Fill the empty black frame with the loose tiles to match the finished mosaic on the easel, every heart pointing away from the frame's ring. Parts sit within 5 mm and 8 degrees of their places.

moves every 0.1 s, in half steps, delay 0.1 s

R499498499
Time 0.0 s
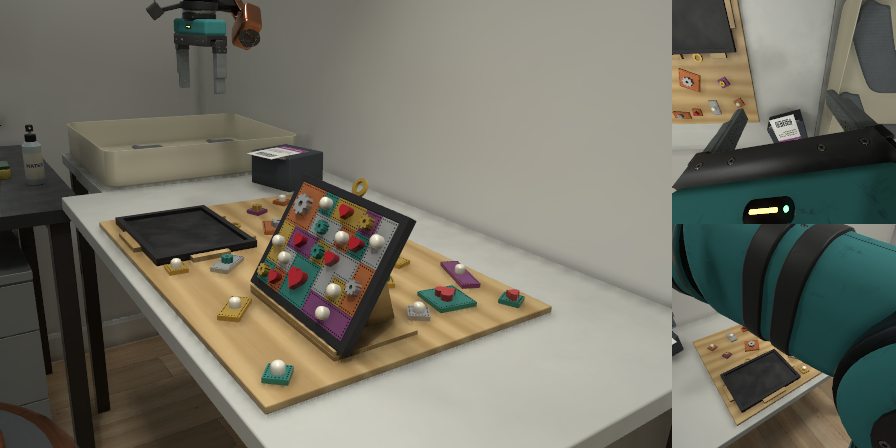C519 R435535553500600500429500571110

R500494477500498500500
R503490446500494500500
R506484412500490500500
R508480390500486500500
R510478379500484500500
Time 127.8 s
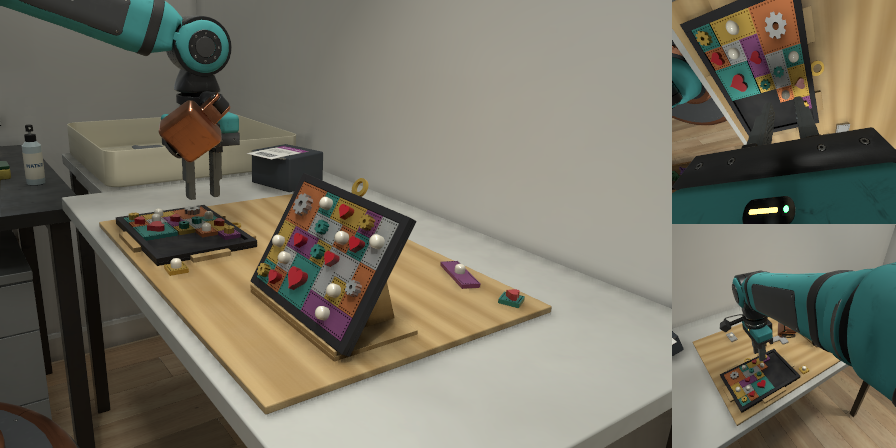C519 R453569485500600500587501550029

R622486489501508498500
R622488484501508498500
R621490480499508497500
R621492474499508497500
R619492469498508499500
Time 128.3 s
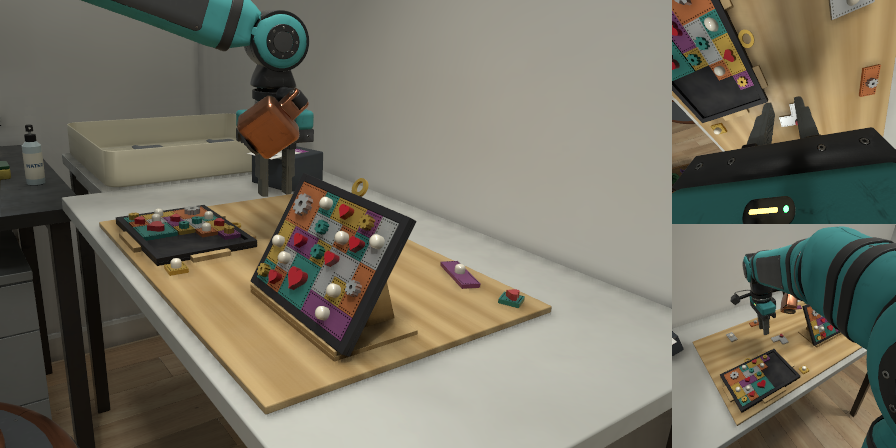C519 R482567482500600500590500544029

R617494462500508500500
R615496460500508500500
R612496453499510497500
R611496450499510497500
R607498444499508497500
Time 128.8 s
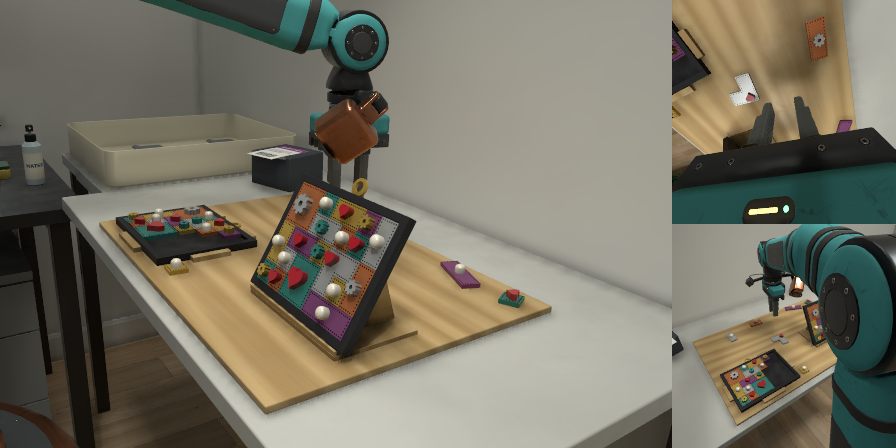C519 R510566472500600500593500538029

R607500440501508498500
R604502434501508498500
R600502429498508499500
R596504425498508499500
R594506421498508499500
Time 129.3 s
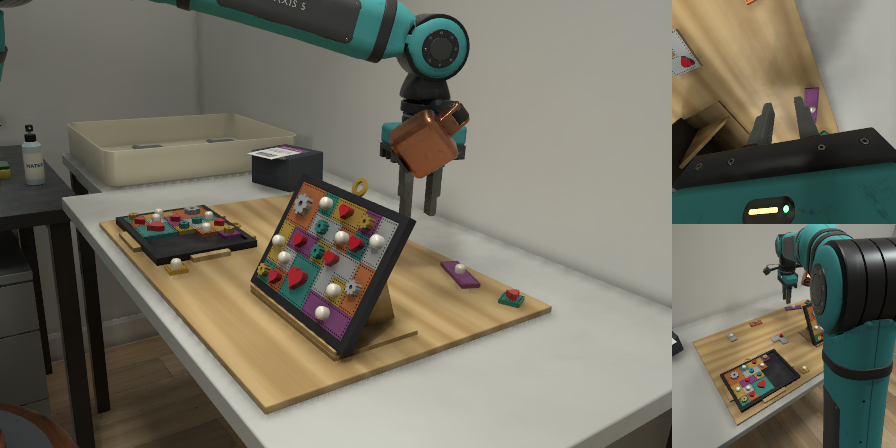C519 R535567456499600500595501532029

R590510416501508498500
R585514414501508498500
R575518414501508498500
R567524418499508498500
R550530435498506499500
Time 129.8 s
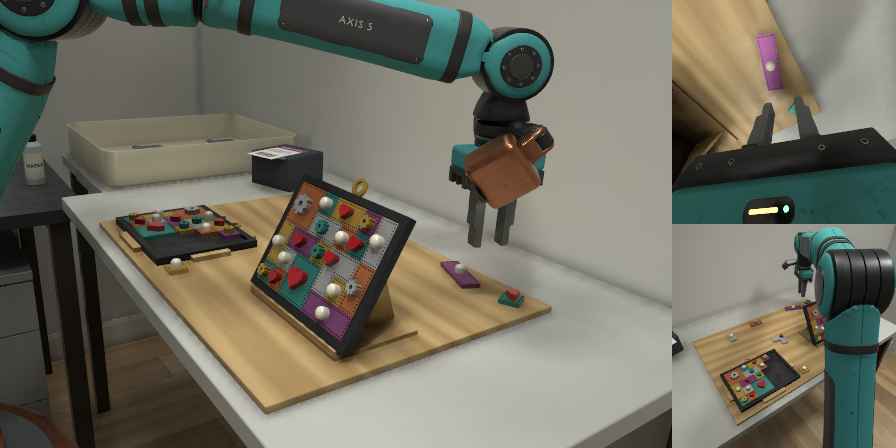C519 R554571436500600501597500525029

R532534453498504499500
R514526477
R502512490
hold
hold
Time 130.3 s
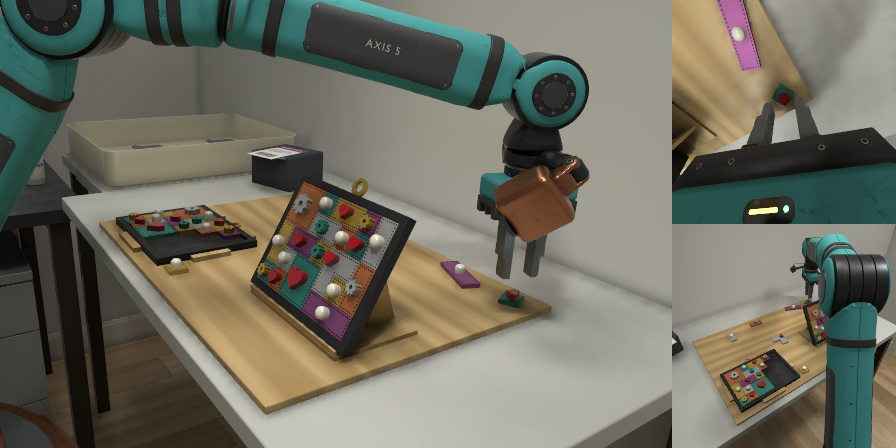C519 R559577430500600500597500524029

R498498500
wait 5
R496494501
hold
hold
hold
R498506501
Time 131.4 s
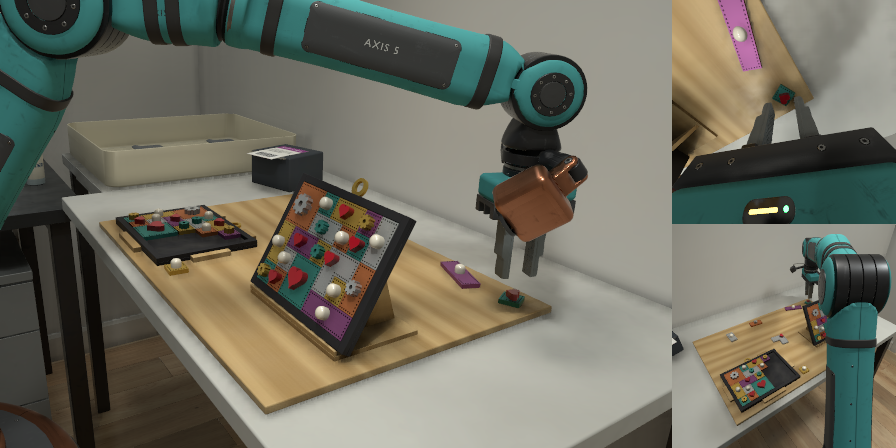C519 R559577430500600500597500524029

R498516501
R500526502
R500526500
R498522500
R498516500
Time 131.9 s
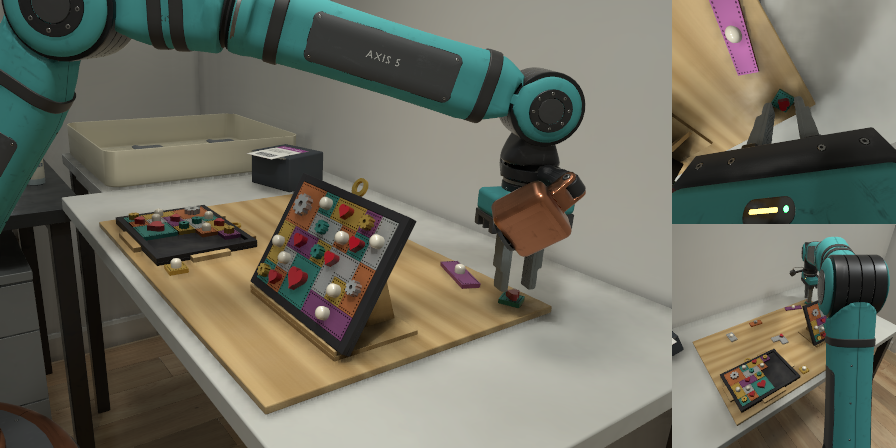C519 R559583430500600500597500524029

hold
hold
hold
R496496499500500500471
hold
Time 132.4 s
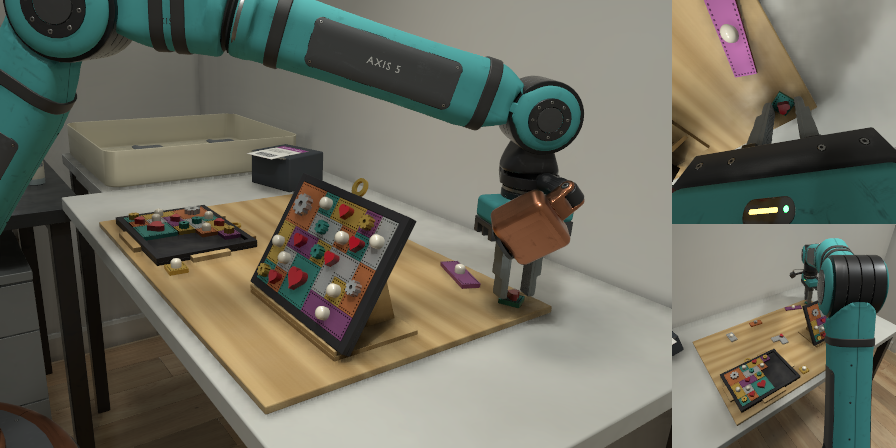C519 R559584430500600500597500524021

hold
hold
R498494501
R498478501
R495460503
R484444517500492498500
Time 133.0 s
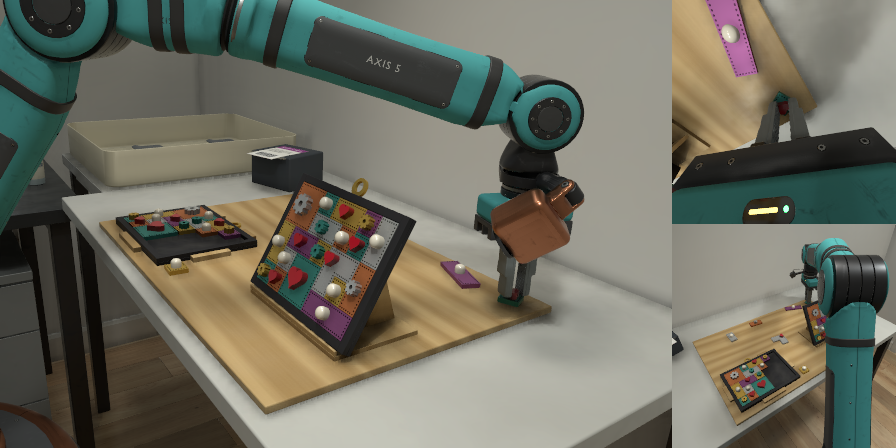C519 R559582430500600500597500524014

R469440536500482498500
R446446558500470500500
R426456572500462500500
R412468579500458500500
R408472578500458500500
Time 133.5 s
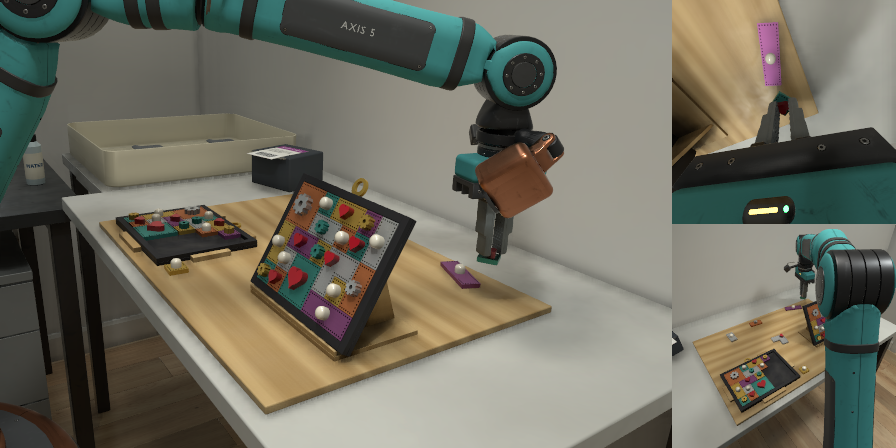C519 R548571441500600500590500543014

R403478574500458500500
R401482571502460501500
R396484564502462501500
R394486561502464501500
R392490558500464500500
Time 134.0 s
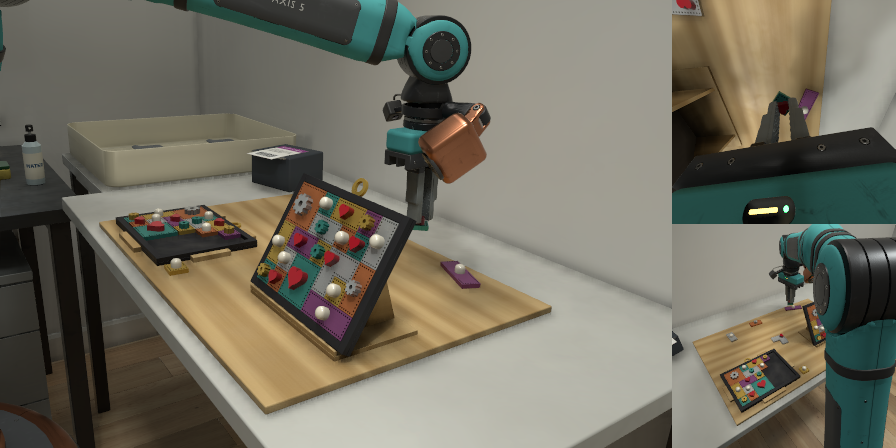C519 R526567458500600500571500570014

R390492556500466500500
R387492550500468500500
R386494545501470502500
R383496542501472502500
R382498538501472502500
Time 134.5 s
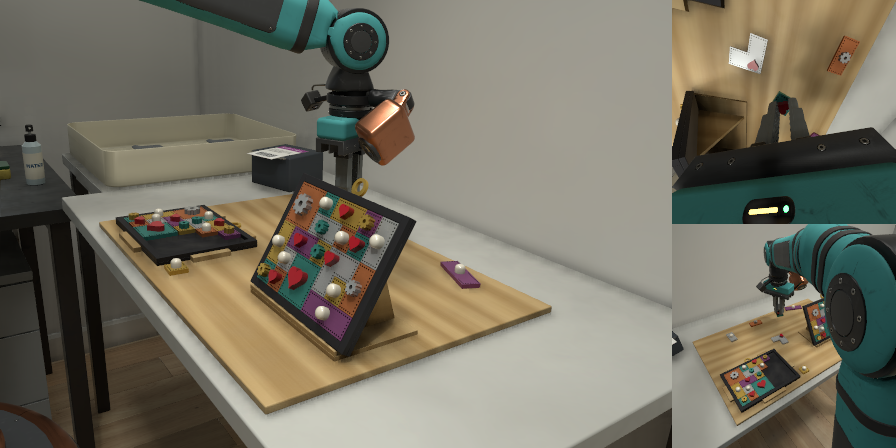C519 R500566470500600500550500586014

R380500532500474500500
R379502526500474500500
R380506520500476500500
R380510518501478502500
R385518511501482502500
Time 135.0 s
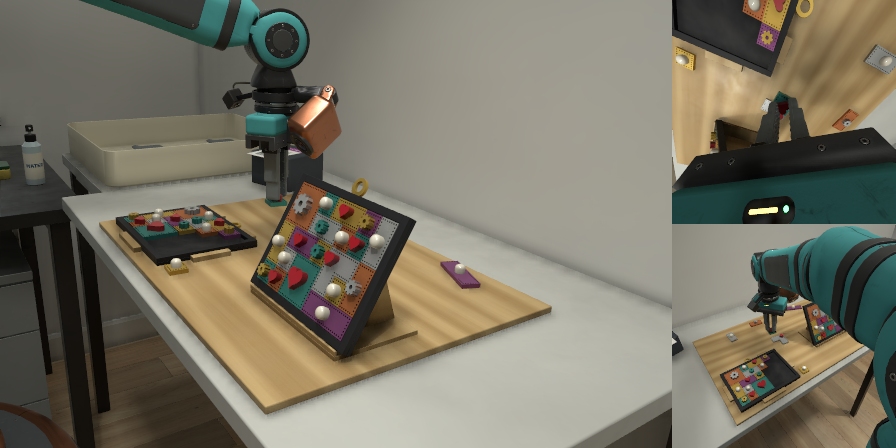C519 R472567477501600500531500595014

R395524506501484502500
R419532502500488500500
R444536500500492500500
R471534498
R487530499
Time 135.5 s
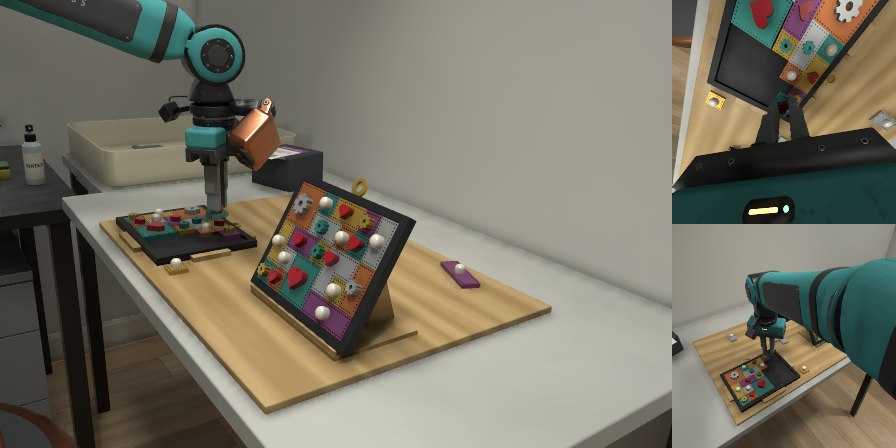C519 R453574478500600500521500598014

R498522498
R500518498
R500512498
R498508498
R498504500
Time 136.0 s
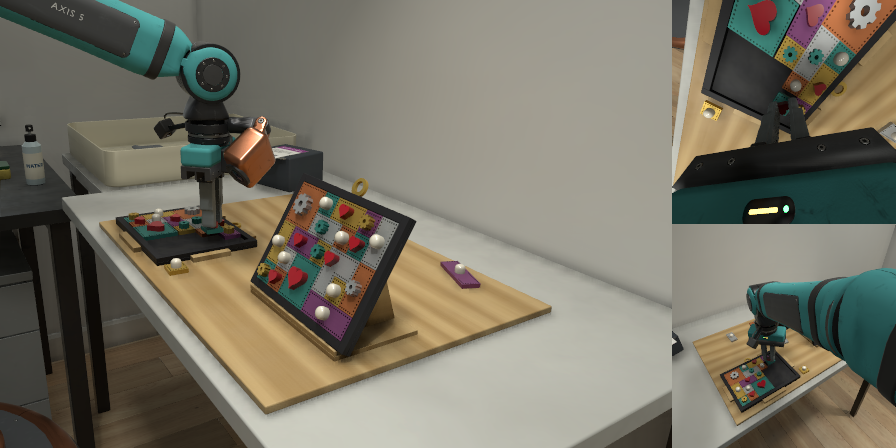C519 R452580478500600500521500598014

hold
hold
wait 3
R500498498
hold
hold
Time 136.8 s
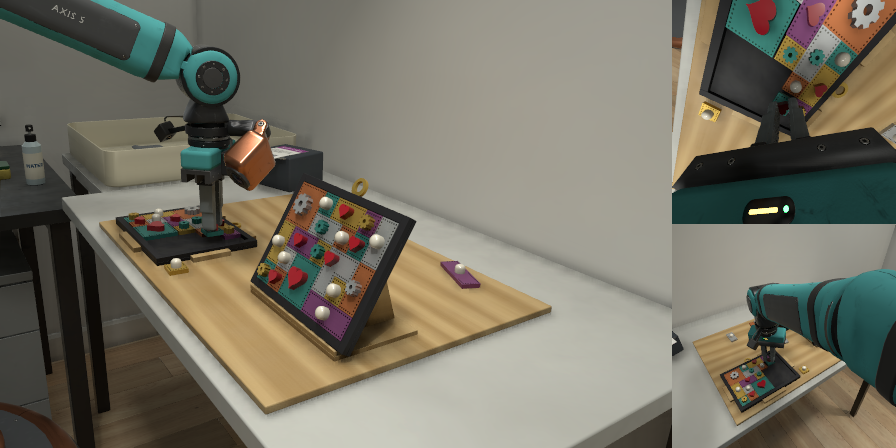C519 R452580478500600500521500598014

hold
R498502498500498500500
R496504499
R496506499500498500500
R498508500
R501508504
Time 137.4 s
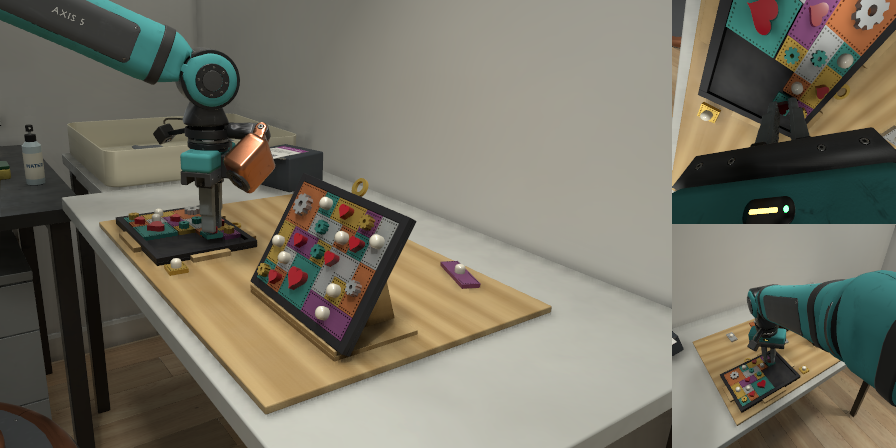C519 R452581478500600500520500598014

R501506506
R499502504
hold
R498500500
hold
hold
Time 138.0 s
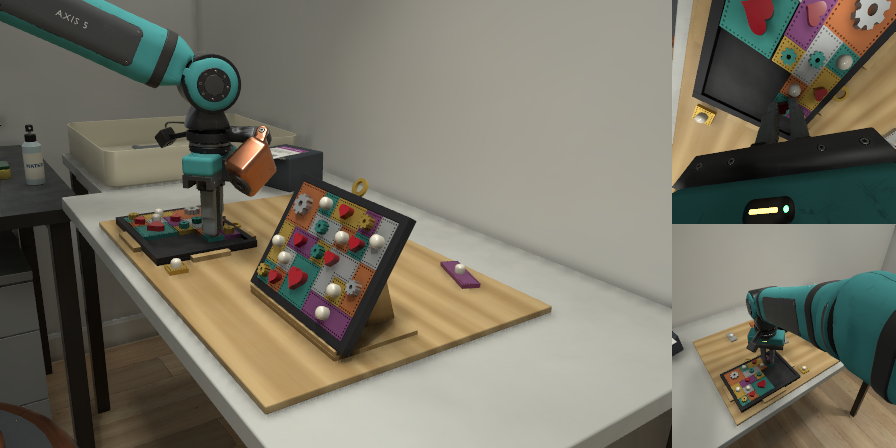C519 R452583479500600500519500598014

R498500498500500500510
R498500498500500500504
hold
hold
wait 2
R498478500
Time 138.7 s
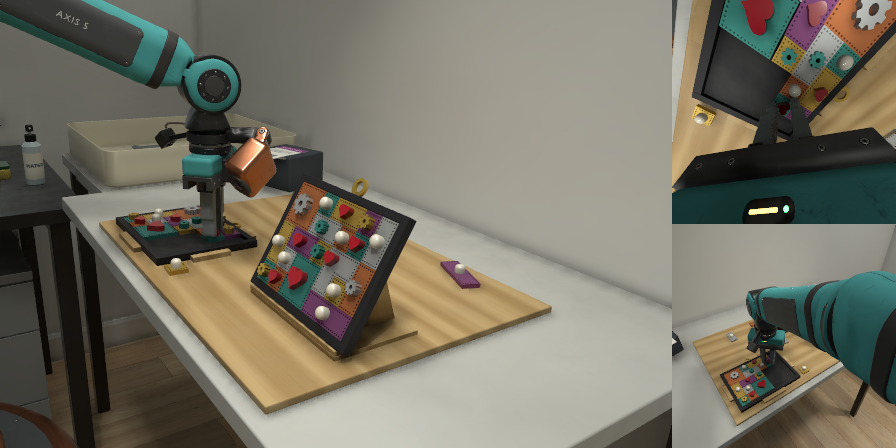C519 R452583479500600500519500598018

R500458500502498500500
R511436496502490500500
R530428488500480500500
R563436479500466500500
R593450469500454500500
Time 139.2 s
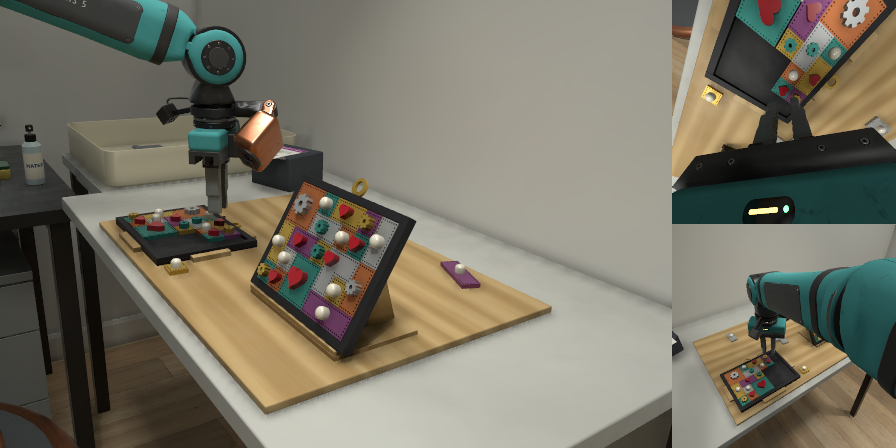C519 R458570477500600500508500600018

R611472461500448500500
R616490459500448498500
R610514462498450498500
R598532467498454498500
R568546477498466499500
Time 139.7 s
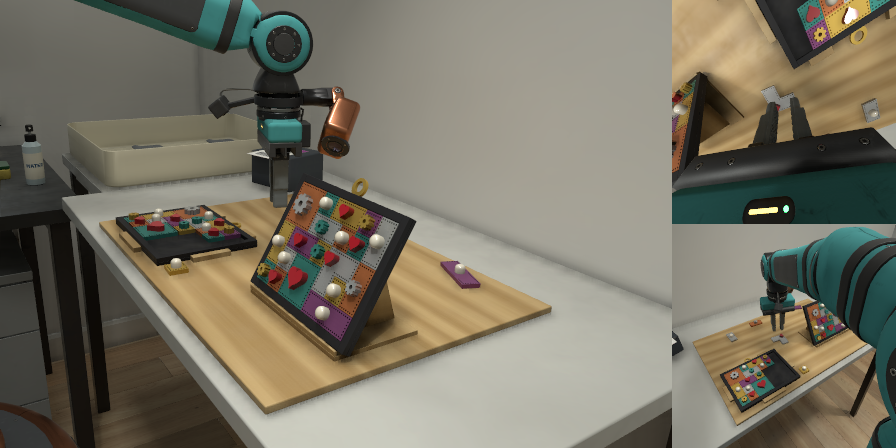C519 R484569469500600500467500594018

R539550486500478500500
R513536495501488498500
R503520499
hold
hold
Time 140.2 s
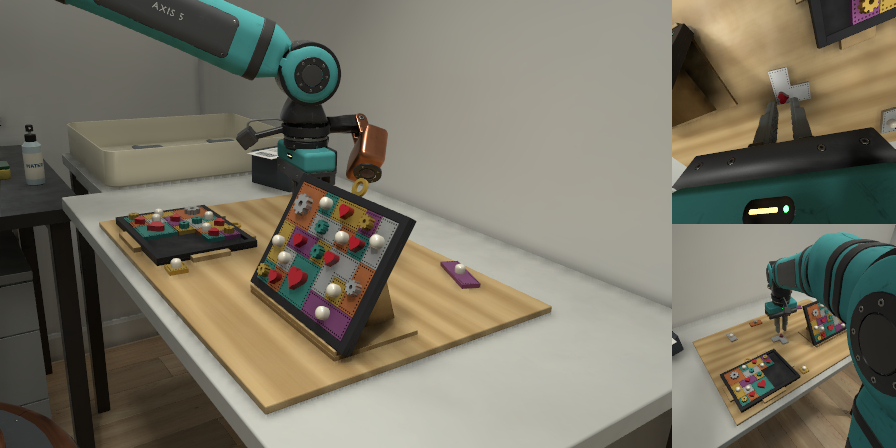C519 R489577467500600500457500590018

hold
R498508499500500500511
R498518499
R497526501
R497526501
R497522501
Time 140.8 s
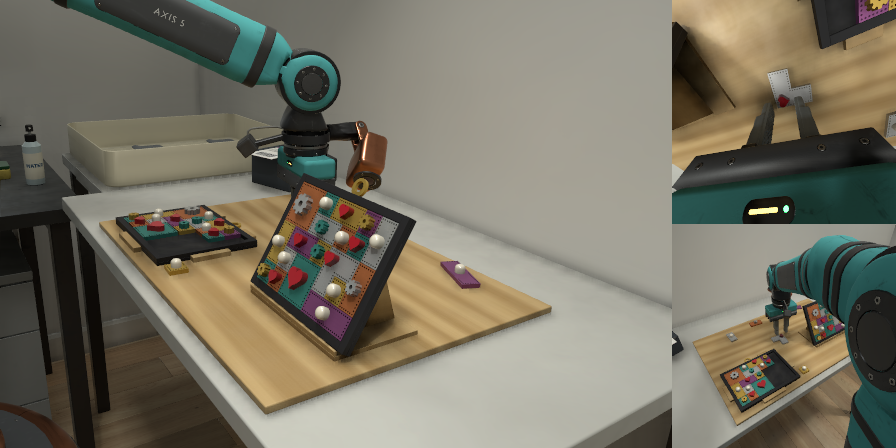C519 R489581467500600500457500590029

R498516499
R498508499
hold
hold
R497498501
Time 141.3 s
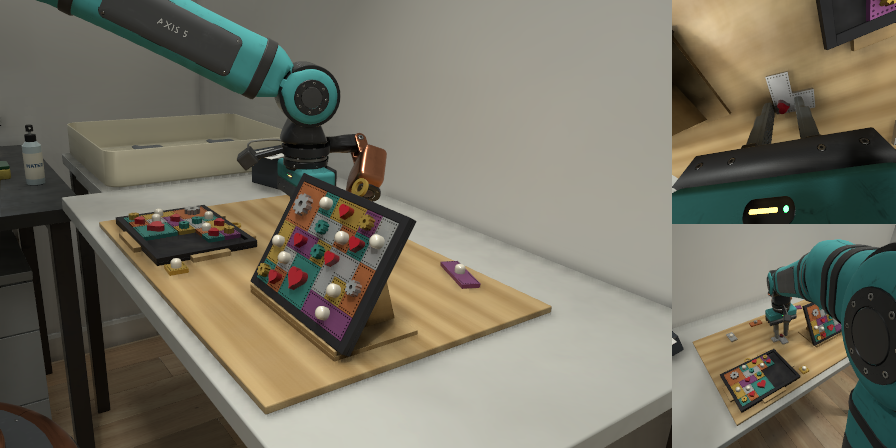C519 R489584467500600500457500590029

hold
hold
hold
R498496499500500500471
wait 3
R497488501
R497468501
